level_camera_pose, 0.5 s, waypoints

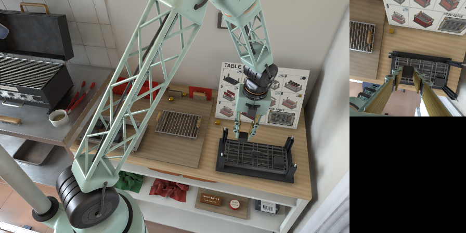R 257 893 734, -3 100 1, 97 3 -23, 39. Base. Camera 1054, -4 72 69, 100 5 0
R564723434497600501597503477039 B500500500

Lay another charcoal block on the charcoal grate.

R604729427500600500597500477029
